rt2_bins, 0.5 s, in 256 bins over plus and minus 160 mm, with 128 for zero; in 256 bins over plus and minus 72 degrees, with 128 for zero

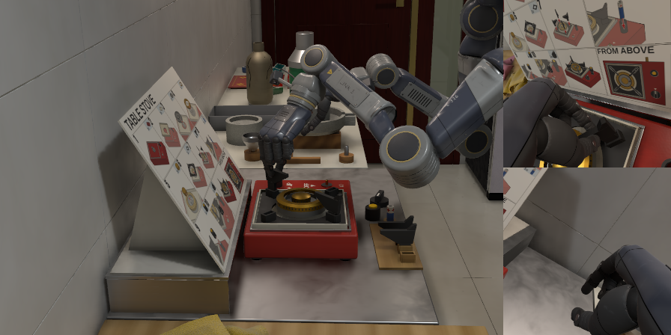R 518 -121 152, 48 9 -87, 88 -2 48, 10, tips 15 30 125, 15 64 125, 6 44 74, -10 40 66, -21 39 60. L 563 125 130, 4 1 -100, -67 -74 -3, 0, tips 15 -37 124, 16 -54 125, 7 -45 63, -10 -42 56, -22 -42 51. Base. Camera 486 1432 605, 9 -94 -34, -100 -8 -3

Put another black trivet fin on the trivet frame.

0 128 128 128 128 128 128 230 128 128 128 128 128 128 128 128 128 128 128 128 128 128 128 128 128 119 128 128 128 255 129 128 128 128 128 128 128 128 128 128 127 127 128 128 128 128 128 128
